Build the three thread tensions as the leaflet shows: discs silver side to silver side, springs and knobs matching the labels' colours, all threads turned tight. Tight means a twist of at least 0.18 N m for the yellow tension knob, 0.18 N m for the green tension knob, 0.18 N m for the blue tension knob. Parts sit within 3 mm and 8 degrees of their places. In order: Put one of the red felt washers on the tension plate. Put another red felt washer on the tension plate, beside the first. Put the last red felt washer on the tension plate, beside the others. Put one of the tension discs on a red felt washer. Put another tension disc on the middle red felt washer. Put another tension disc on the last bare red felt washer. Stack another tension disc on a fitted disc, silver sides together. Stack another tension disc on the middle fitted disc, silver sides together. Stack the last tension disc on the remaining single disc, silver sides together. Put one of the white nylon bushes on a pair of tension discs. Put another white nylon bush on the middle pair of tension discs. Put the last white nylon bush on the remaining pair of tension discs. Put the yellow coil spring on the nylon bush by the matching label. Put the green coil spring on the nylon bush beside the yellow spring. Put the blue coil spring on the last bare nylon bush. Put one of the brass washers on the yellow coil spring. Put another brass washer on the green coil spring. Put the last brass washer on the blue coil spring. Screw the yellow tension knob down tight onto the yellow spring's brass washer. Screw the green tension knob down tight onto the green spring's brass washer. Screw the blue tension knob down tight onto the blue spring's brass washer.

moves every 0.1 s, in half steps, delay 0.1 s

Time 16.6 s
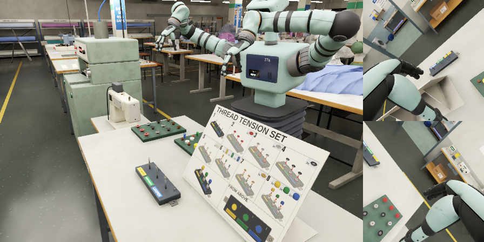C522 R483529566500600500422500437081t513490603i518589604m503590605e512511650 L548543483500600500578500563080t513510603i518411604m503410605e630503458

hold
hold
hold
B500503500
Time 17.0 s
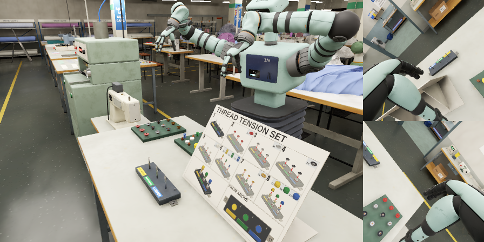C522 R482529566500600500422500437081t513490603i518589604m503590605e512511650 L548543483501600500578499563080t513510603i518411604m503410605e630503458

B500507499
B500513498
B500519497
B500525497
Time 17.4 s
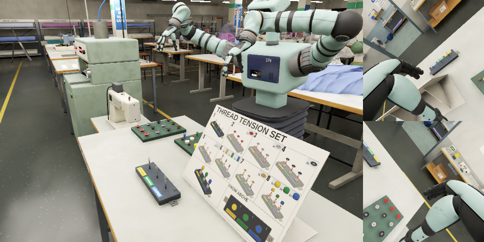C522 R485529563500600499422500438081t513490603i518589604m503590605e516511646 L551543479501600500578499562080t513510603i518411604m503410605e633503453

B500531496
B499536495
B499540494
B500545494
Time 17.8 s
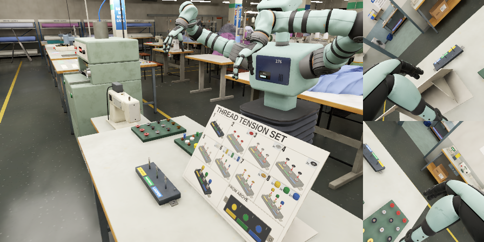C522 R495529553500600499421500439081t513490603i518589604m503590605e527511636 L559543468501600500579499561080t513510603i518411604m503410605e641503441

B500550494
B500554493
B500558492
B500561492
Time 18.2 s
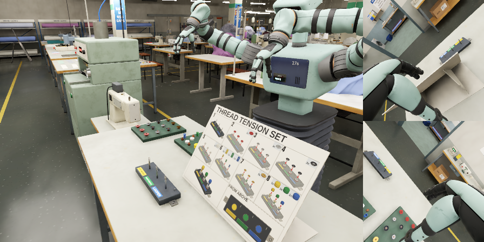C522 R509529537500600499419500441081t513490603i518589604m503590605e543511620 L571543451501600500580499559080t513510603i518411604m503410605e653503422

B500564492
B500567491
B499569490
B499570490
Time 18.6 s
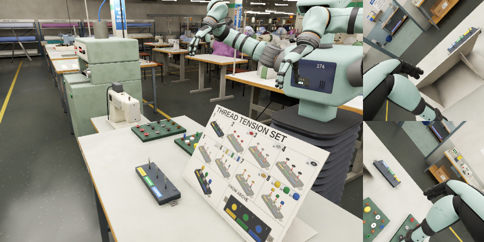C522 R526529517500600499418500443081t513490603i518589604m503590605e562511599 L586543430501600500582499557080t513510603i518411604m503410605e667503399

B500572491
B500573491
B500573490
B500573490
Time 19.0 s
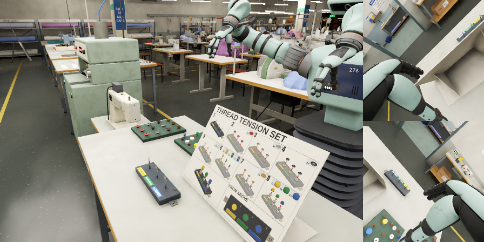C522 R545529495500600499416500445081t513490603i518589604m503590605e583511576 L602543406501600500584499555080t513510603i518411604m503410605e681503372

B500572490
B500571490
B500569491
B500568491
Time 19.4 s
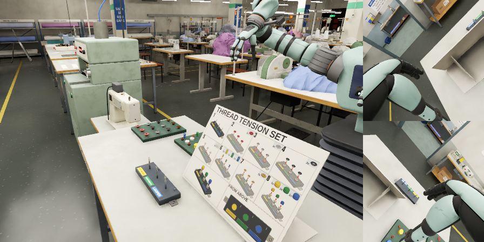C522 R562529473500600500415500448081t513490603i518589604m503590605e602511552 L616543381501600500585500552080t513510603i518411604m503410605e695503346

B500565491
B499562492
B499558493
B500555493
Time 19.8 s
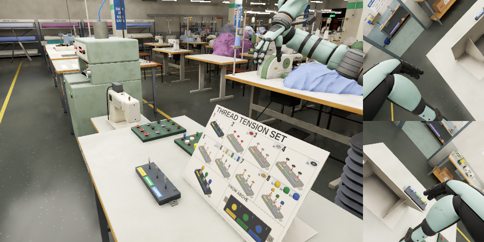C522 R577529452500600500413500450081t513490603i518589604m503590605e619511531 L629543360500600500587499550080t513510603i518411604m503410605e706503323

B500551493
B500547493
B500542494
B500537495
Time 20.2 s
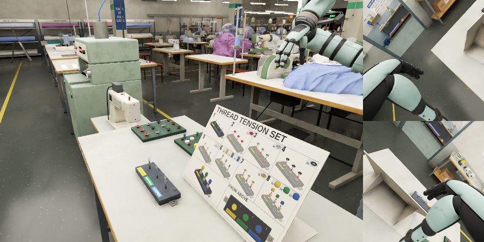C522 R587529437500600500412500452081t513490603i518589604m503590605e631511515 L637543343500600500588499548080t513510603i518411604m503410605e714503305

R502498506500500500500 B500531496
B500526497
B499521497
B499515498
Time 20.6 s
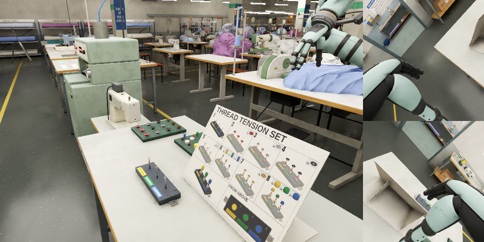C522 R593529428500600500412500453081t513490603i518589604m503590605e638511505 L642543334500600500588499547080t513510603i518411604m503410605e718503294

B500509499
hold
hold
hold
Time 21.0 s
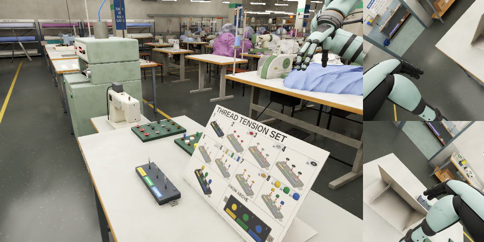C522 R594529426500600500412500453081t513490603i518589604m503590605e639511504 L643543332501600500588499547080t513510603i518411604m503410605e719503292

hold
hold
hold
hold
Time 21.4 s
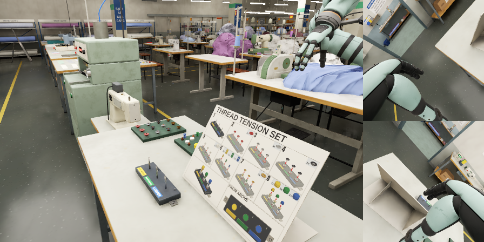C522 R594529427500600500412500453081t513490603i518589604m503590605e639511504 L643543332501600500588500547080t513510603i518411604m503410605e719503292

R502496499
hold
hold
hold
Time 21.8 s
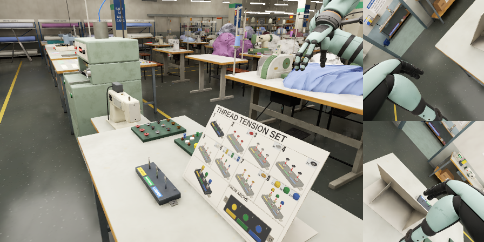C522 R594529427500600500412500453081t513490603i518589604m503590605e639511504 L643543332501600500588499547080t513510603i518411604m503410605e719503292

B500503497
B500507490
B501512483
B501516477
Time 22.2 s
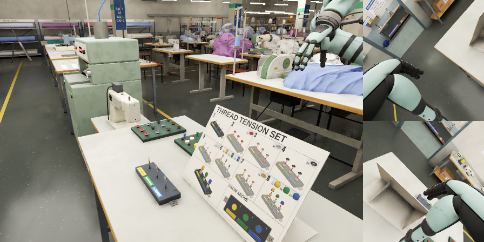C522 R596529429500600499410500456081t513490603i518589604m503590605e643511503 L642543333501600500590500545080t513510603i518411604m503410605e717503290

B501521471
B501526464
B502531457
B503535452
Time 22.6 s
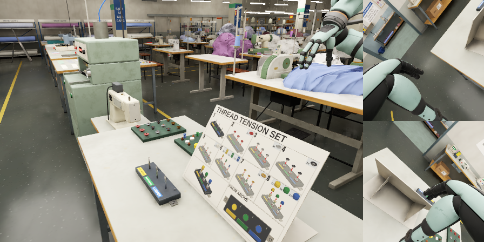C522 R603529433500600500406500466081t513490603i518589604m503590605e658511502 L638543333501600500594499535080t513510603i518411604m503410605e709503282

B503538447
B503542441
B504545436
B504548432
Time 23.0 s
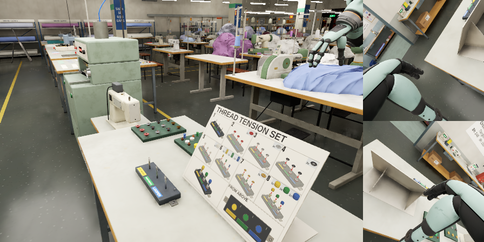C522 R615529439500600500401500483081t513490603i518589604m503590605e681511498 L632543334501600500598499517080t513510603i518411604m503410605e692503272

B505551429
B505554425
B505555423
B506557420
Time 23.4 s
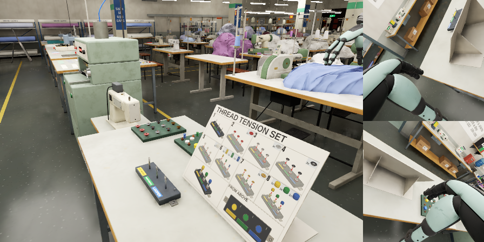C522 R632529443500600500400500505081t513490603i518589604m503590605e710511485 L625543337501600500600499495080t513510603i518411604m503410605e669503263

B506558418
B506559417
B506559417
B506560417
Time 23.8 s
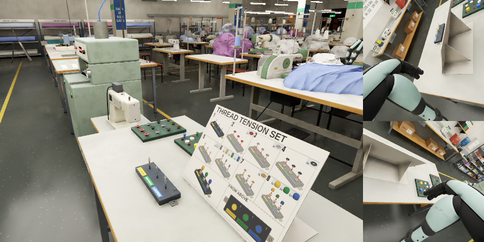C522 R651529443500600500405500531081t513490603i518589604m503590605e737511464 L618543342500600500595499470080t513510603i518411604m503410605e642503260

B506559418
B506558418
B506557420
B506555423
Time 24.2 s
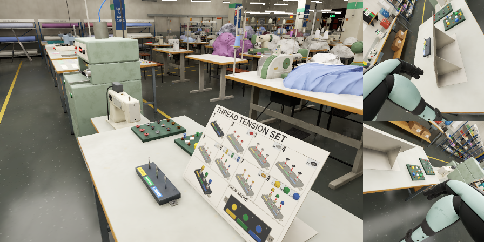C522 R670529438500600500415500553081t513490603i518589604m503590605e758511437 L612543348500600500585499447080t513510603i518411604m503410605e615503263

B505553426
B505551429
B505548433
B504545437
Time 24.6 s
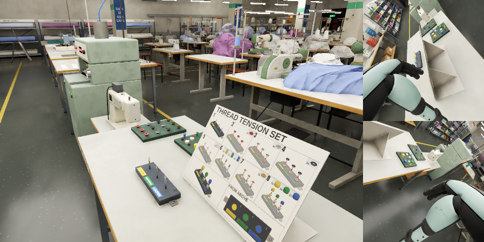C522 R684529430500600500429500571081t513490603i518589604m503590605e771511410 L608543355500600500571499430080t513510603i518411604m503410605e593503271

B503541442
B503538447
B502534453
B502530458
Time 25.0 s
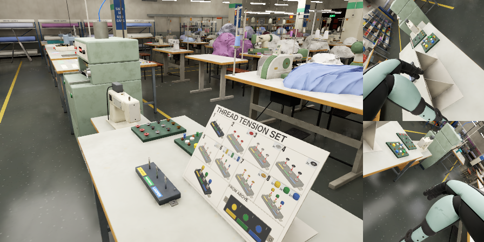C522 R694529422500600500442500581081t513490603i518589604m503590605e776511388 L607543361500600499558499419080t513510603i518411604m503410605e578503280

B502525464
B501521471
B501516478
B501511484
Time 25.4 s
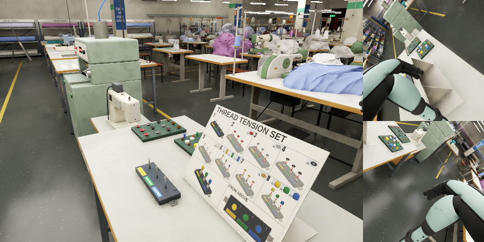C522 R698529417500600500450500586081t513490603i518589604m503590605e778511375 L606543364500600499551499414080t513510603i518411604m503410605e570503287

B500506491
B500503497
B500505500
B500511500
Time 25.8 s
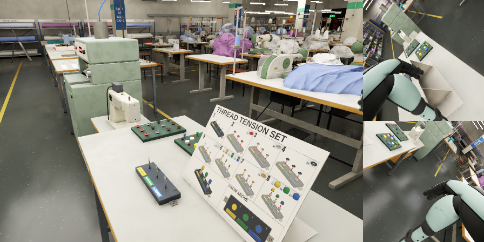C522 R700529416500600500451500587081t513490603i518589604m503590605e777511373 L606543365500600499549499413080t513510603i518411604m503410605e568503287

B500518500
B500525501
B500532501
B500538500
